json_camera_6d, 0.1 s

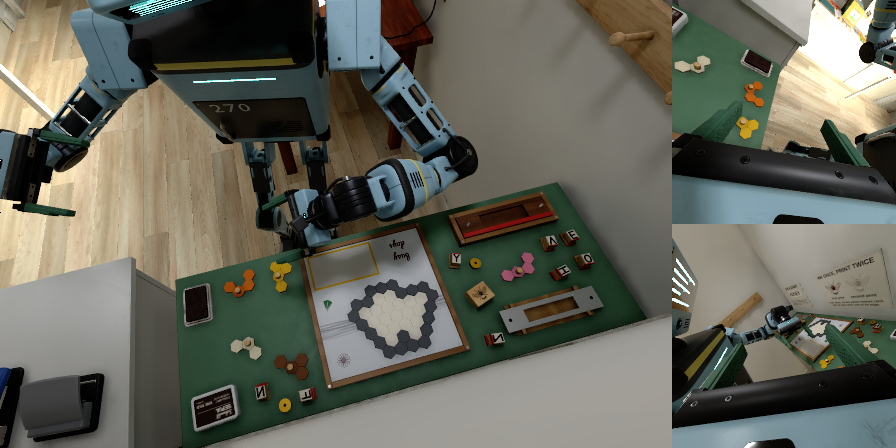R -447 -79 590, 98 16 -7, -17 98 -6, 110. L -130 20 751, -79 31 54, -28 -95 14, 110. Base. Camera 847, -6 -45 -89
{"right": {"position": [-0.447, -0.079, 0.590], "rotation": [-0.056, -0.065, -0.996, -0.166, 0.985, -0.055], "gripper": 0.110}, "left": {"position": [-0.130, 0.020, 0.751], "rotation": [-0.551, 0.042, -0.834, -0.278, -0.951, 0.136], "gripper": 0.110}, "base": [0.000, 0.000, 0.000]}

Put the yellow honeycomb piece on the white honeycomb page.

{"right": {"position": [-0.448, -0.079, 0.590], "rotation": [-0.056, -0.065, -0.996, -0.166, 0.985, -0.055], "gripper": 0.110}, "left": {"position": [-0.119, 0.037, 0.763], "rotation": [-0.651, -0.020, -0.759, -0.280, -0.923, 0.264], "gripper": 0.110}, "base": [0.000, 0.000, 0.000]}
